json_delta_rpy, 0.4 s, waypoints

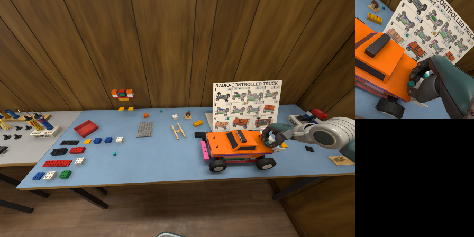R 529 -313 960, 3 1 -100, 97 24 3, 18, tips 16 30 125, 24 63 125, 7 63 125, -10 40 66, -21 39 60. Base. Camera 133 12 1395, 72 16 -67, 21 -98 0

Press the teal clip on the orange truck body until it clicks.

{"arm": {"position": {"x": 0.7, "y": -0.1, "z": -5.7}, "rotation": {"roll": 0.1, "pitch": 0.1, "yaw": 0.0}, "thumb": {"thumb_x": -0.2, "thumb_y": 0.5, "thumb_z": -0.3}, "index": {"index_x": 0.0, "index_y": -0.7, "index_z": 0.0}, "middle": {"middle_x": 0.0, "middle_y": 0.1, "middle_z": 0.0}, "ring": {"ring_x": -0.1, "ring_y": 0.0, "ring_z": -0.5}, "little": {"little_x": 0.2, "little_y": -0.1, "little_z": 0.1}}}
